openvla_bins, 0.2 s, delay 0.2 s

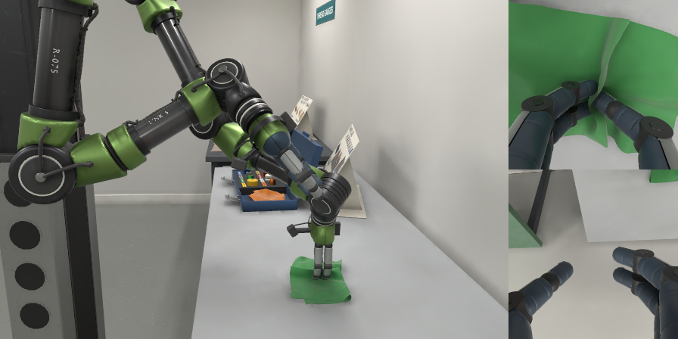R 101 31 780, 64 75 18, -5 -19 98, 39, tips 0 -29 146, 12 27 147, -12 27 147. L 161 254 1106, -1 97 24, -1 -24 97, 0, tips 0 7 145, 12 -4 147, -12 -5 146. Base. Camera 1351, 1 -97 -24

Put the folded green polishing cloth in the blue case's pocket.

128 128 128 128 128 128 80 128 128 128 128 128 128 128 128 128 127 105 126 128 134 130 0 128 128 128 128 128 128 128 128 128 128 128 128
